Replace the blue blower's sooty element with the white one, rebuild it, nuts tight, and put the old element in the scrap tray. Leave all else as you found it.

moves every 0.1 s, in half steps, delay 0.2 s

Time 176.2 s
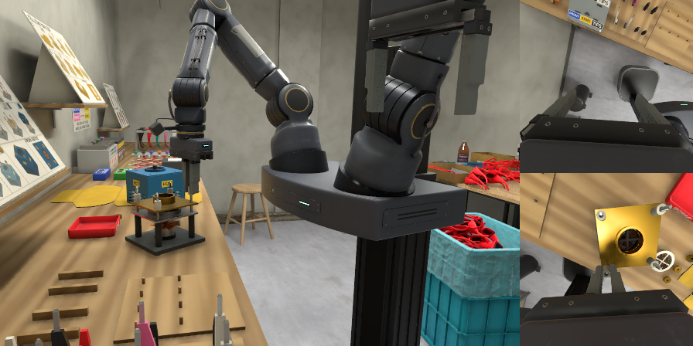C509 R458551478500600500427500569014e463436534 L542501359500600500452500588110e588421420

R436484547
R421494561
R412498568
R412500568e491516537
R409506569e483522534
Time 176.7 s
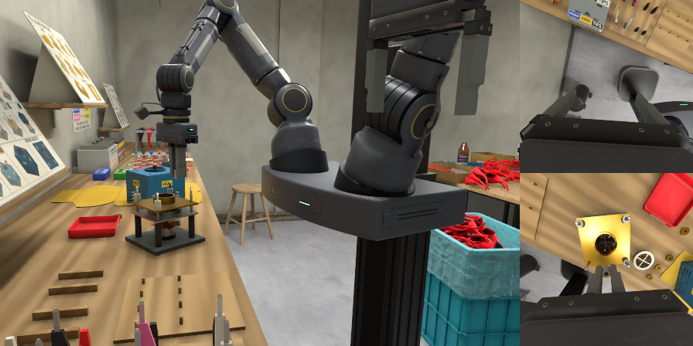C509 R446544487501600500427501569014e467434543 L542501359500600500452500588110e588421419

R412516566
R425540556
R438566548
R455590535
R470600523
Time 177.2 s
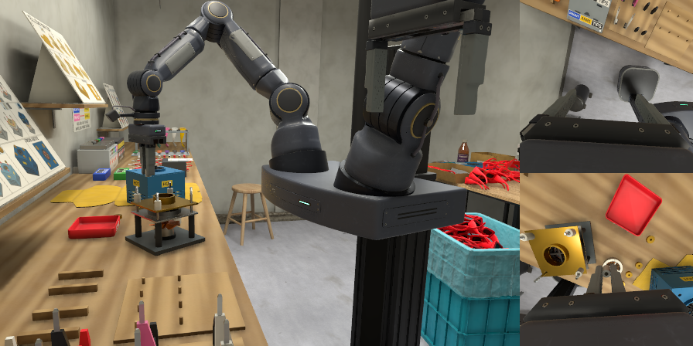C509 R423547503501600500427501569014e462440550 L542501359500600500452500588110e588421419

R479596516
R485582512e459556496
R491564507
R496546505
R499536502
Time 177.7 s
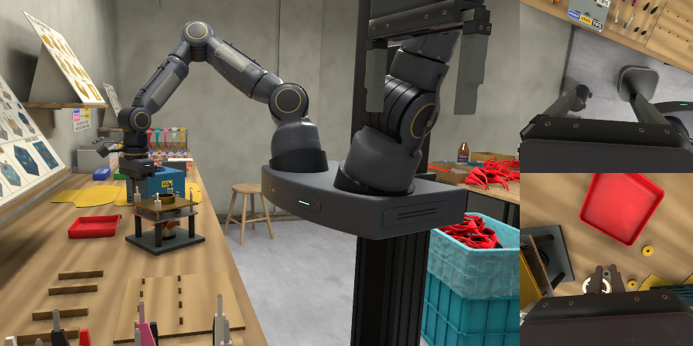C509 R415571509501600500427501569014e450455550 L542501359500600500452500588110e588421420

R502534501
R502526501
R502518501
R502508501
hold
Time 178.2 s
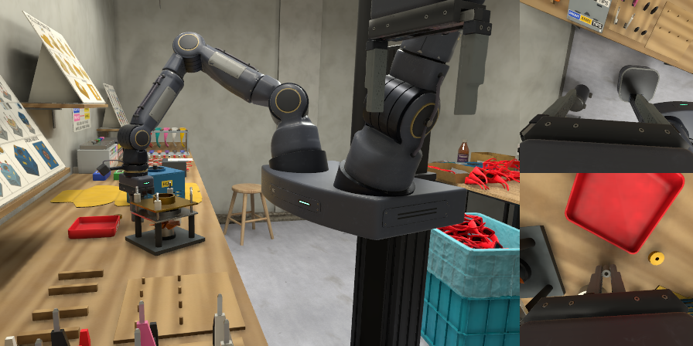C509 R414581509500600500427500569014e445462548 L542501359500600500452500588110e588421420

hold
R502500501500500500513
hold
hold
hold
R500498500
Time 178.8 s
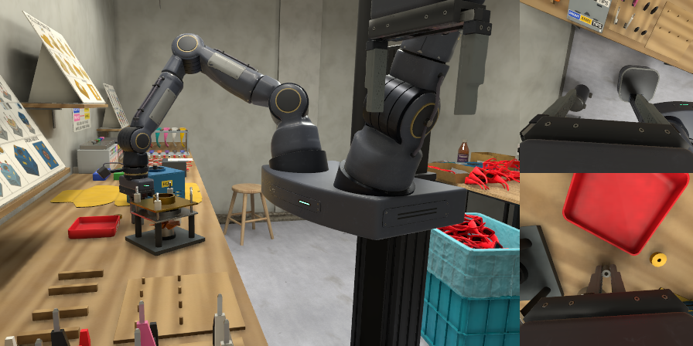C509 R414582509500600500427500569015e445463548 L542501359500600500452500588110e588421420

hold
R502488501
R502472501
R504454499
R510444497
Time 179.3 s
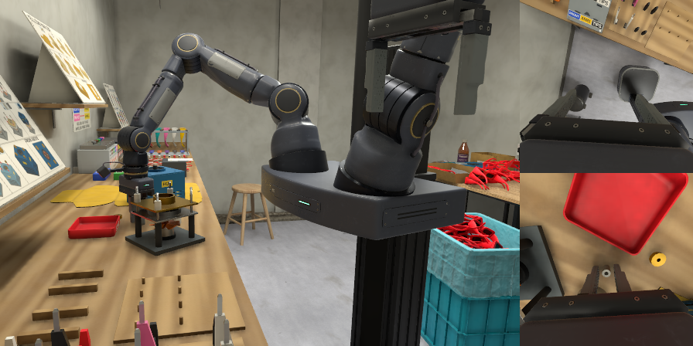C509 R414582509500600500427500569027e445462548 L542501359500600500452500588110e588421420

R519434490
R530422483
R538414478e545444506
R542408479e550442508
R542408479e553444506
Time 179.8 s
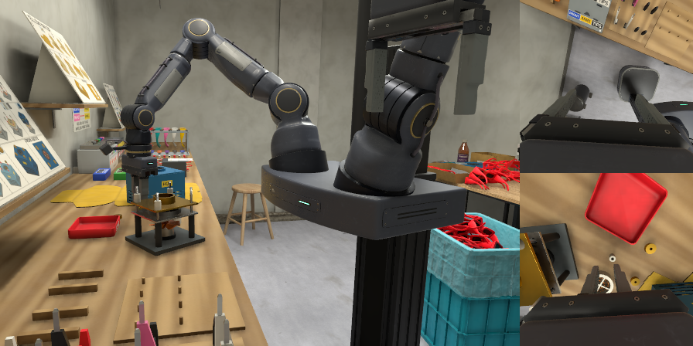C509 R418565507500600500427500569027e452452549 L542501359500600500452500588110e588421420

R542406477e556444503
R550426473e549456499
R564458466e534470493
R566492464
R553514470
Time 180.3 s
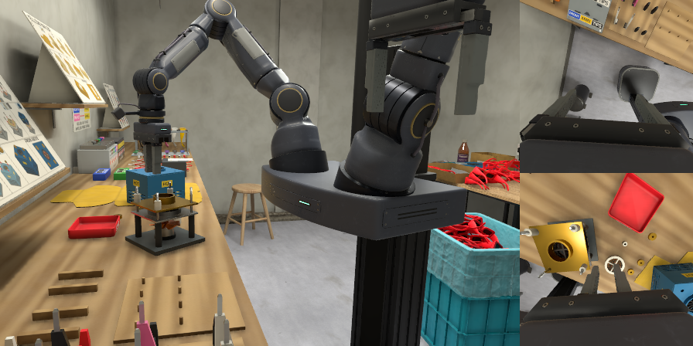C509 R430544500500600500427500569027e466437550 L542501359500600500452500588110e588421419

R537518479
R523514489
R513506494
R507502498
hold
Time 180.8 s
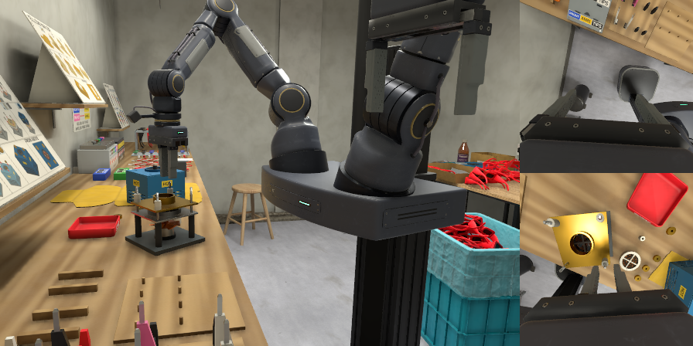C509 R440546494500600500427500569027e467435547 L542501359500600500452500588110e588421419

hold
hold
R501518503
R504536501
R504546501
R504540501
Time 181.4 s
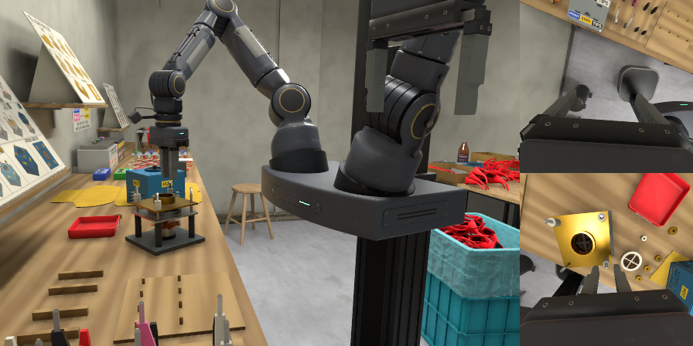C509 R441547494500600500427500569027e466436546 L542501359500600500452500588110e588421420

R501530503
R502518501
hold
R502502501
hold
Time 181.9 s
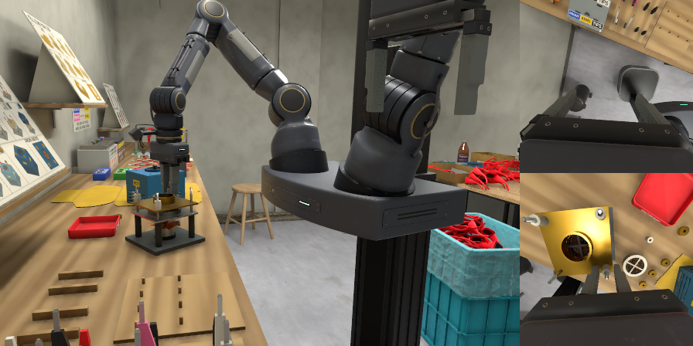C509 R441557494500600500427500569027e460440543 L542501359500600500452500588110e588421420

R502500501500500500473
hold
hold
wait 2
R502498501
hold
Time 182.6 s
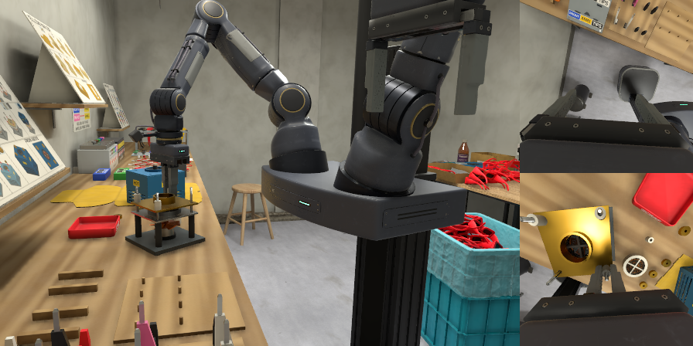C509 R441557494500600500427500569014e460440543 L542501359500600500452500588110e588421420

hold
R502480501
R502460501
R502448501
R501448496
R502454482
R502466458
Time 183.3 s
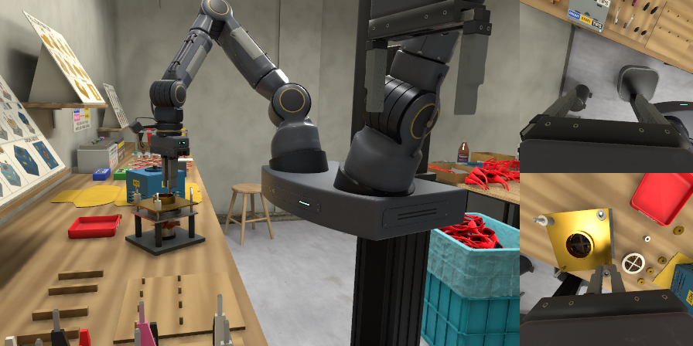C509 R441551494500600500427500569014e464437545 L542501359500600500452500588110e588421420

R502480430
R502494407e462522448
R502498394e456528435
R504500391e460530428
R505498393e468528424
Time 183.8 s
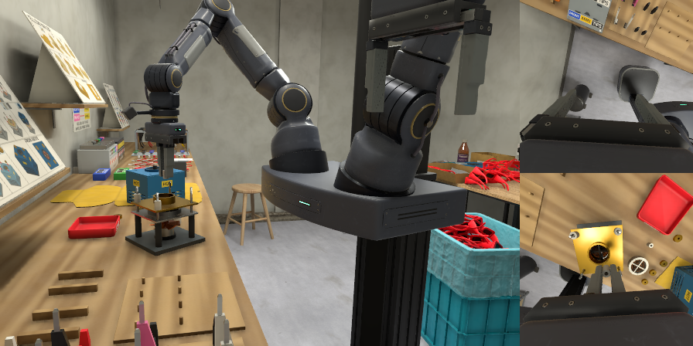C509 R441544481500600500427500569014e463437539 L542501359500600500452500588110e588421419

R504502395
R502508394
R502524401
R501550415
R502574435
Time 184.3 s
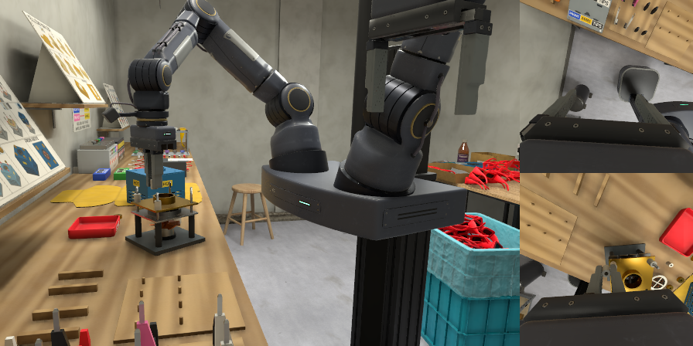C509 R442544453501600501427500569014e454445519 L542501359500600500452500588110e588421420

R502592454
R502598467e477568447
R500588477
R500574483
R500558489
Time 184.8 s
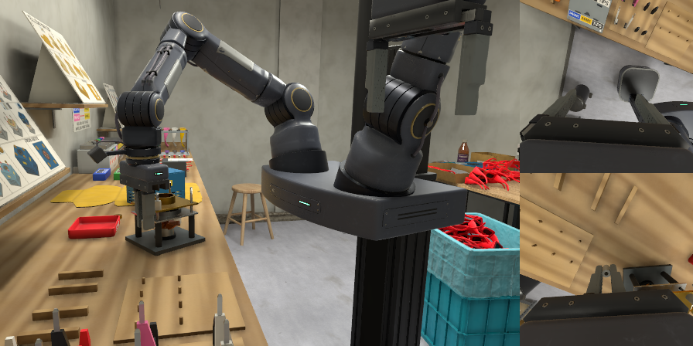C509 R442564436501600501427500569014e449460500 L542501359500600500452500588110e588421420

R501542496
R502536501
R500532500
R502526501
R501516503
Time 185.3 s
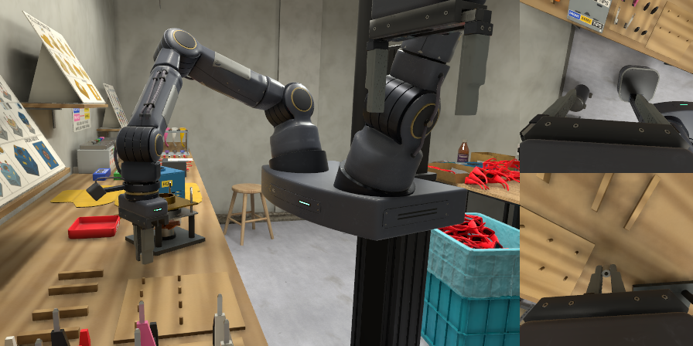C509 R442578434500600500427500569014e447470494 L542501359500600500452500588110e588421420

hold
hold
R499500502
hold
R501500503499500502513
hold
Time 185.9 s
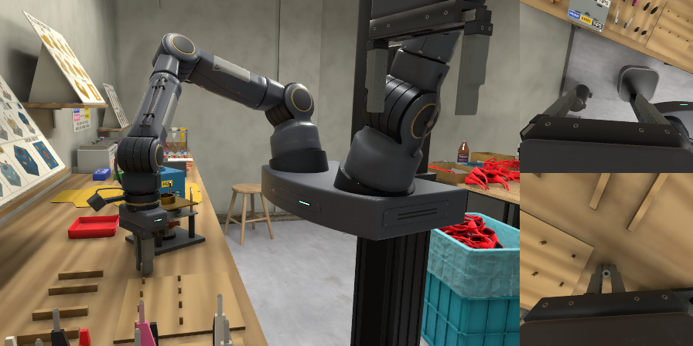C509 R442583433500600500427500569014e447472492 L542501359500600500452500588110e588421420

R501498503500500500500
hold
hold
hold
R501496503
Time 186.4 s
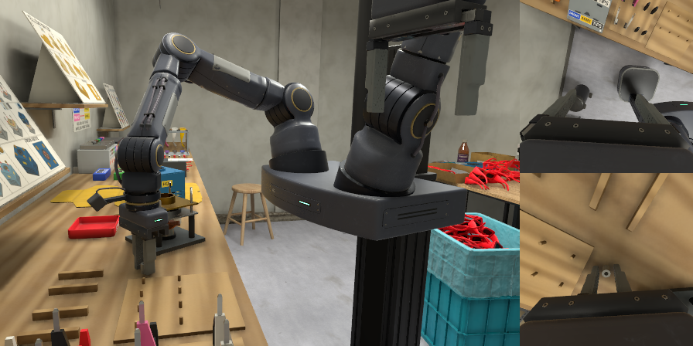C509 R442582434500600500427500569027e447472492 L542501359500600500452500588110e588421420

R501478503
R501458504
R494444517
R488438534e498462546
R480432555
R475426570
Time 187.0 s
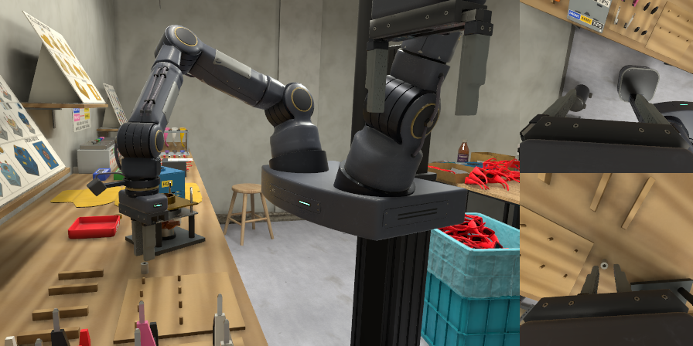C509 R441574436500600500427500569027e448467495 L542501359500600500452500588110e588421420

R469418578
R471418581
R470418583
R470422583
R469436585
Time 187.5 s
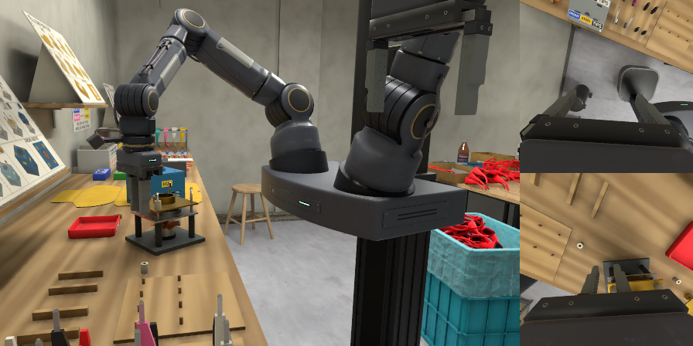C509 R434555453500600500427500569027e449453514 L542501359500600500452500588110e588421420

R469452585e520472573
R473486575
R478514560
R486522539
R492512523
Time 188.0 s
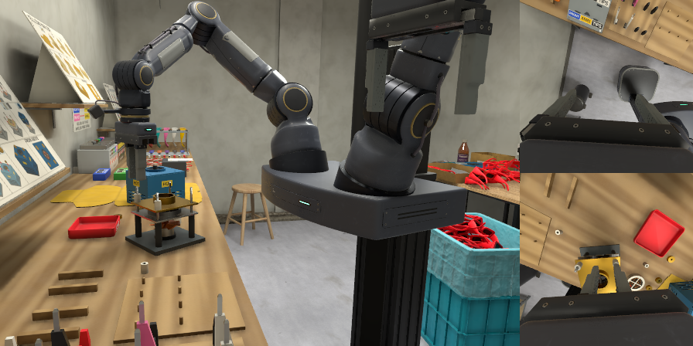C509 R427544473500600500427500569027e455444533 L542501359500600500452500588110e588421420

R498504510
hold
hold
hold
R501518503
R502536505
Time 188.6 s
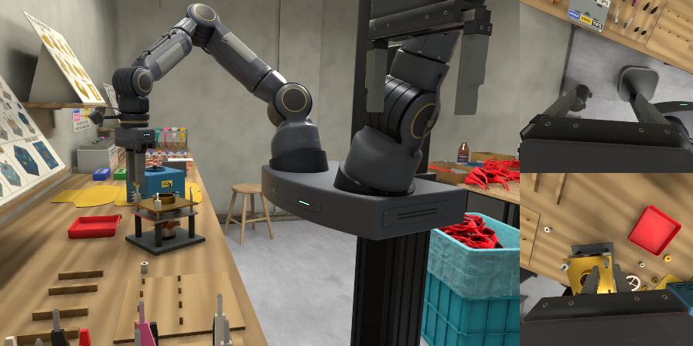C509 R425546477500600500427500569027e455445536 L542501359500600500452500588110e588421420

R503544503
R501540503
R502532501
R502518501
R502508501
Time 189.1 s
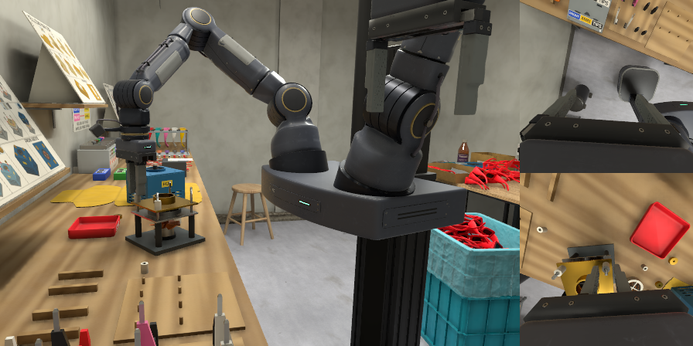C509 R425555478500600500427500569027e452448534 L542501359500600500452500588110e588421420

hold
hold
R502498501500500500473
hold
hold
hold
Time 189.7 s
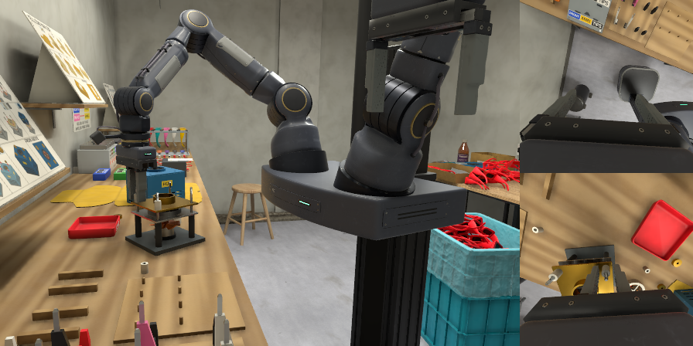C509 R425557478500600500427500569027e450449533 L542501359500600500452500588110e588421420

hold
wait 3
R501480503
R501460503
R501448503
R503448503
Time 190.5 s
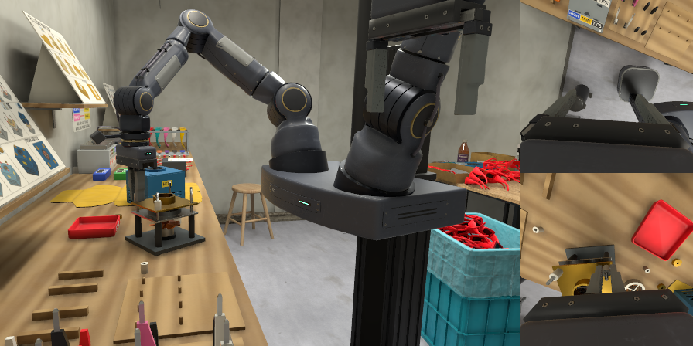C509 R425556478500600500427500569014e451449534 L542501359500600500452500588110e588421420

R511454517e523478525
R519464537
R532482565
R542492583
R549500592
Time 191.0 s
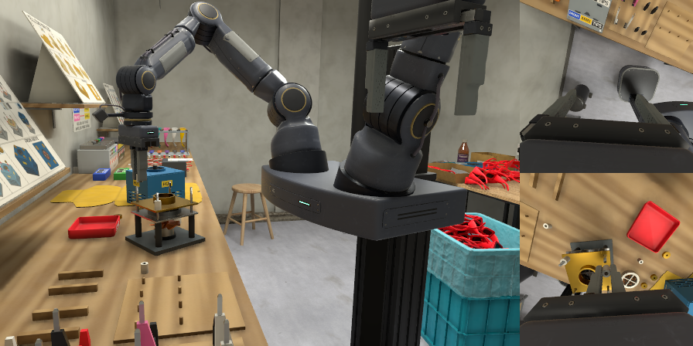C509 R427545481500600500427500569014e457443539 L542501359500600500452500588110e588421420

R549504594
R549520594
R544538588
R539560576
R534578565
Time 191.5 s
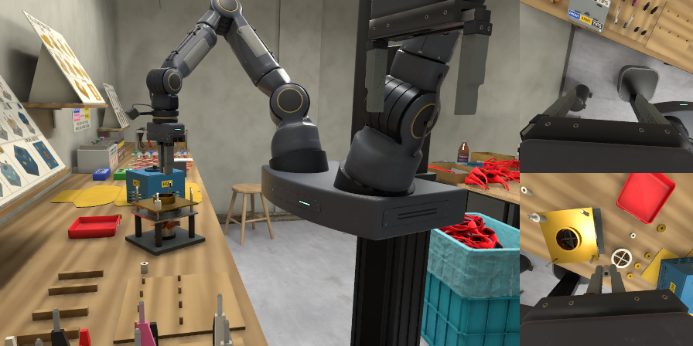C509 R438545504500600500427500569014e471434551 L542501359500600500452500588110e588421419

R531588556e464532512
R527586550e457538508
R522580544e455540501
R519568535e458536493
R511550521e465530491
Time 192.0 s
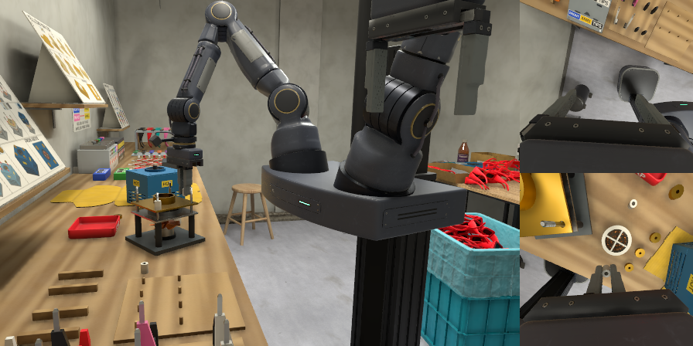C509 R446565520500600500427500569014e466439555 L542501359500600500452500588110e588421419

R507540511
R502534505
R503532503
R502524501
R500516500
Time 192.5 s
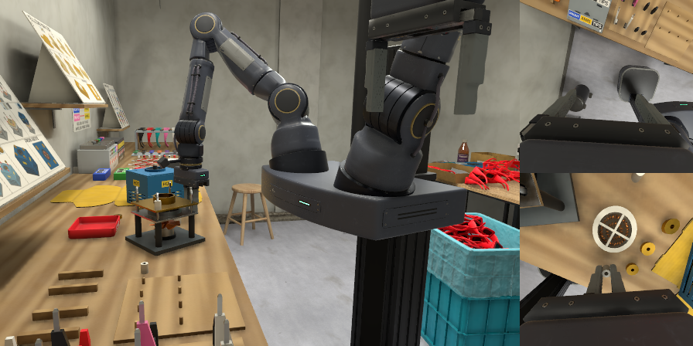C509 R449579525500600500427500569014e457447553 L542501359500600500452500588110e588421419

R500508500
hold
hold
R502500501500500500513
hold
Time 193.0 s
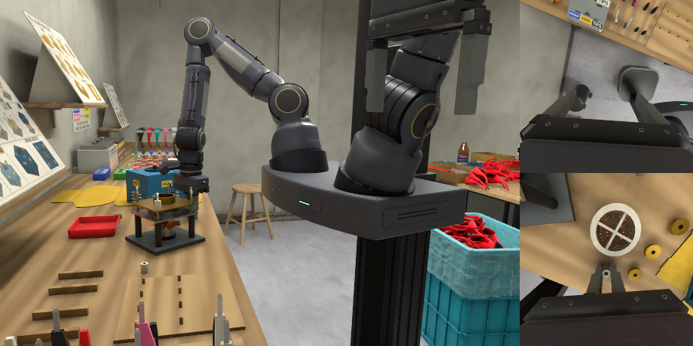C509 R449582525500600500427500569014e454450551 L542501359500600500452500588110e588421419

hold
hold
R502496501
R504480501
R503460499
R501444492
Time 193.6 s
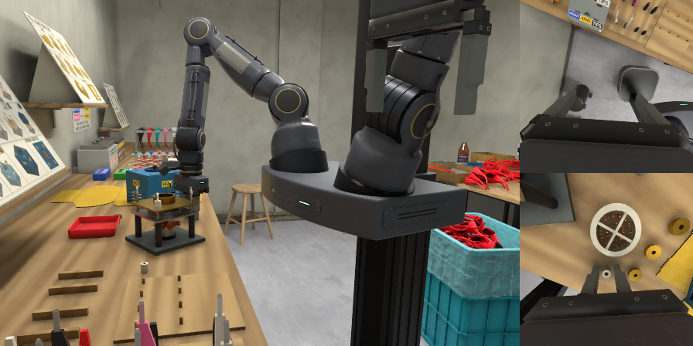C509 R449583525500600500427500569027e454450551 L542501359500600500452500588110e588421419

R499438480
R497426463
R496416447
R494408440
R495408438
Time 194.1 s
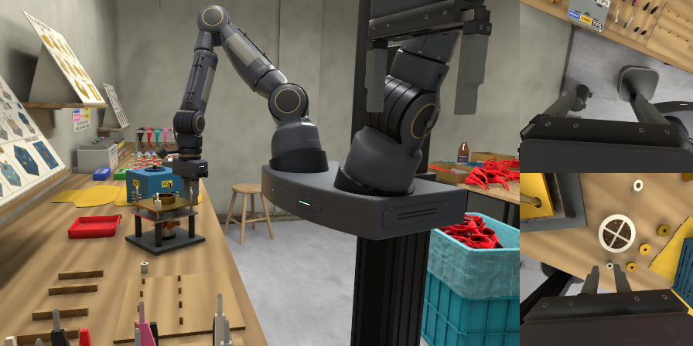C509 R448569521500600500428500569027e463441553 L542501359500600500452500588110e588421419

R495414432
R493424425
R490442411
R489462402e465514466
R488482393
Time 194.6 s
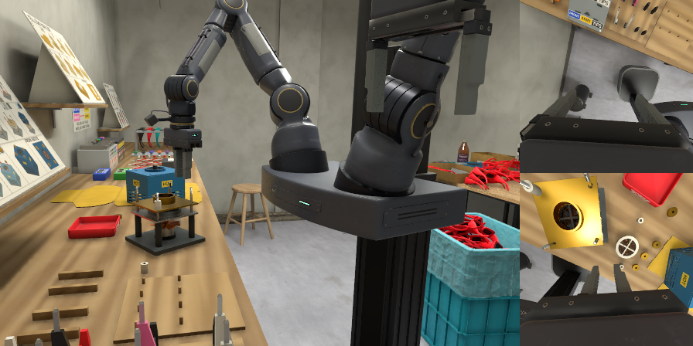C509 R446546504500600500427500569027e474431551 L542501359500600500452500588110e588421419

R488496392
R489506394
R490512399
R490518416
R493522436
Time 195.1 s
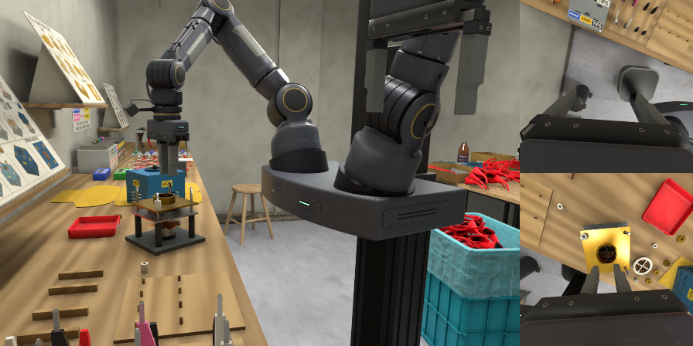C509 R443542477500600501427500569027e462437537 L542501359500600500452500588110e588421420

R497516463
R499510480
hold
R500500500
hold
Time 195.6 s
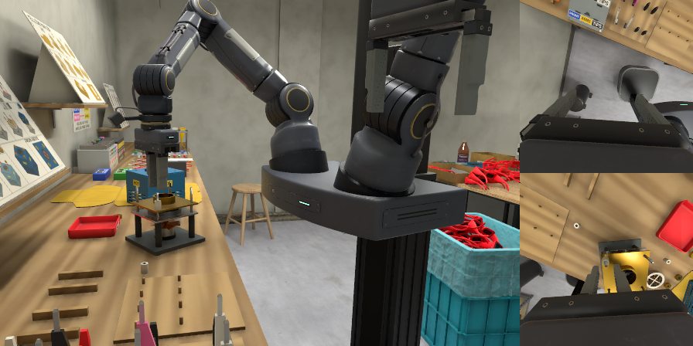C509 R442546462500600501428500569027e456443525 L542501359500600500452500588110e588421420

hold
R502518501
R502536501
R502546501
R500540500497498501500
R501530503
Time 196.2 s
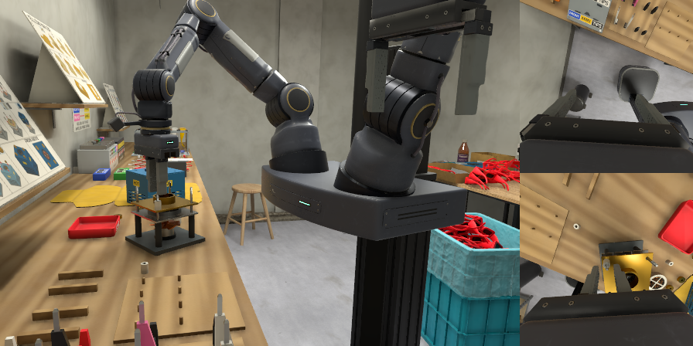C509 R442550462500600500427500569027e454445523 L542501359500600500452500588110e588421420

R501518503e488514498
R501508503
hold
hold
R502498501500500500473
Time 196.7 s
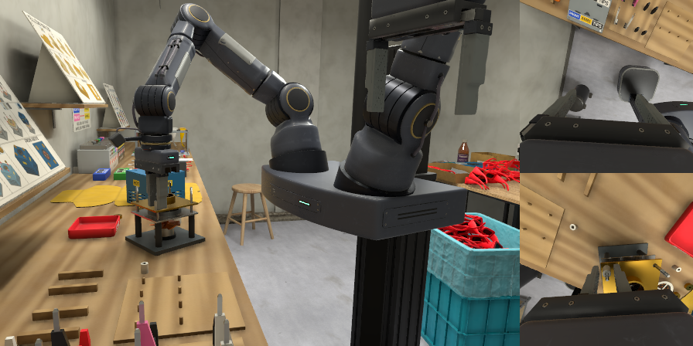C509 R442557461500600499427500568027e451448522 L542501359500600500452500588110e588421420

R502500501
hold
R501500503
hold
hold
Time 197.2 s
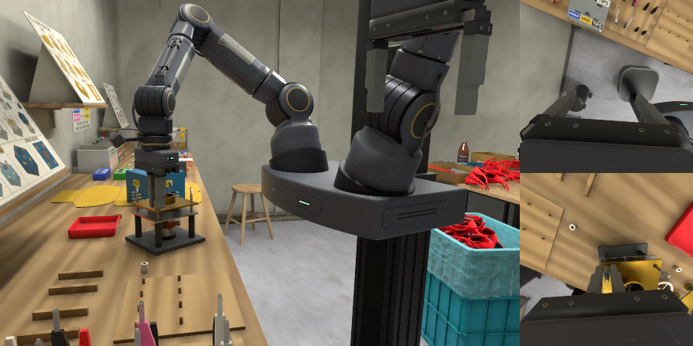C509 R441557461500600500427500568014e451448521 L542501359500600500452500588110e588421420

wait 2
R501480503
R501460503
R502448501
R501446504
R491454518
R481466540
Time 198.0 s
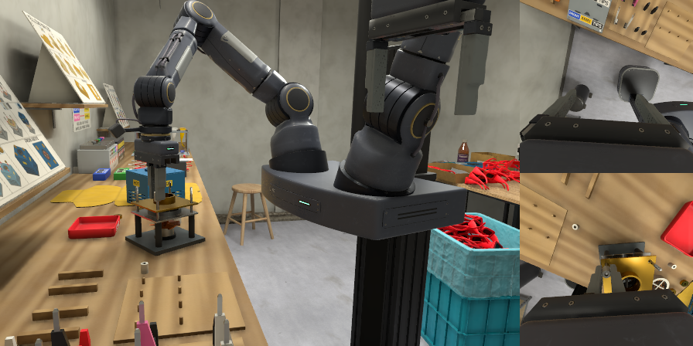C509 R442551462500600499427500568014e454445524 L542501359500600500452500588110e588421420

R466482564
R457492584
R449498594e511498564
R448500596e510500561
R447504598e511502557
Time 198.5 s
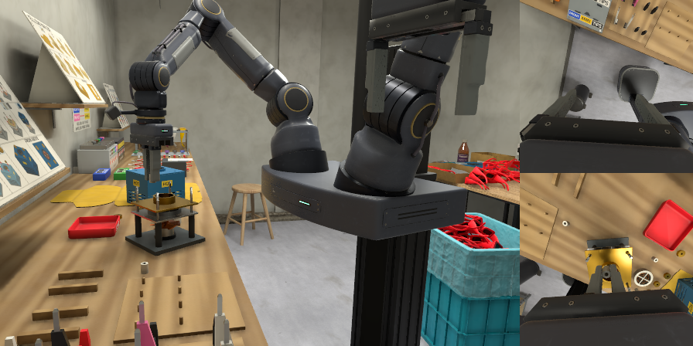C509 R435544473500600499427500568014e458441534 L542501359500600500452500588110e588421420

R450508597
R452524591
R454542585
R460562575
R465574568
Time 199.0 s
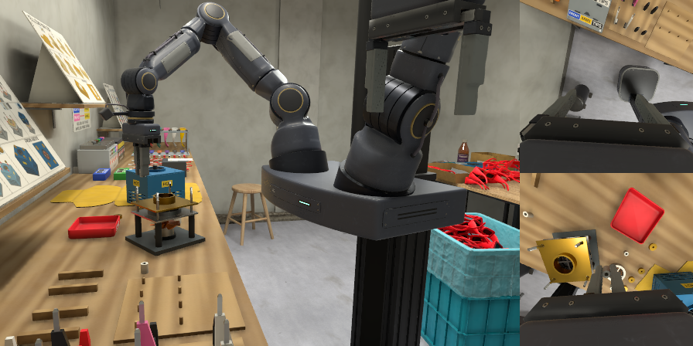C509 R422546497500600499427501568014e460441548 L542501359500600500452500588110e588421420

R469582561
R470584559e465556521
R473576550e468554518
R479564541e474546514
R487550525e481536506
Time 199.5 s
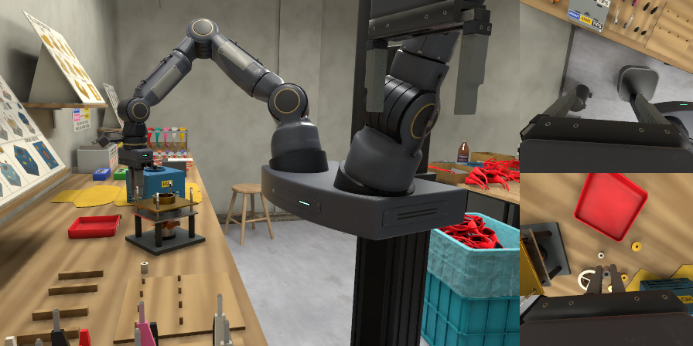C509 R412565514500600499427501568014e453452554 L542501359500600500452500588110e588421420

R495540515e484530503
R498534506
R501532503
R502526501
R502518501
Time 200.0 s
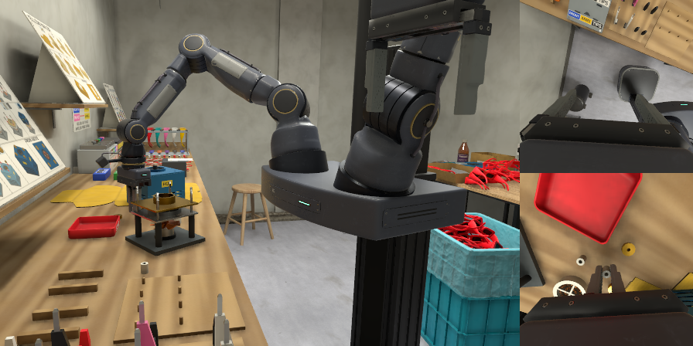C509 R408578521500600499427500568014e448462556 L542501359500600500452500588110e588421420

hold
hold
hold
R503500499500500500513
hold
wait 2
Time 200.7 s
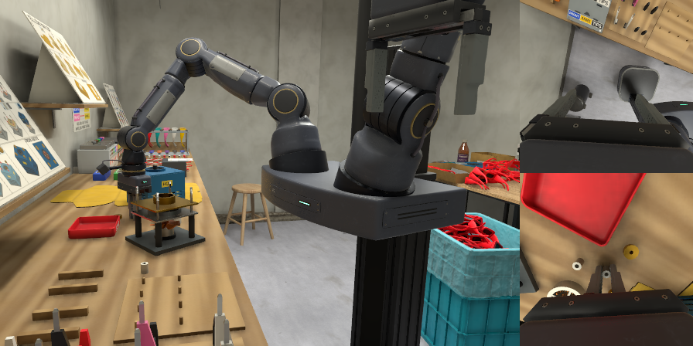C509 R409582521500600500427500568014e446464555 L542501359500600500452500588110e588421420

hold
R500500500
R500496500
R502478501
R504460499
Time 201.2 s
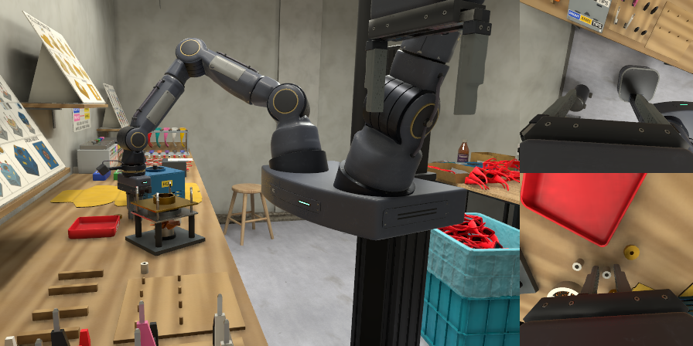C509 R408583521500600500427500568027e446464555 L542501359500600500452500588110e588421420

R510446491
R518440479
R528430463
R539424452500500500540
R545416442500502500540e535446485
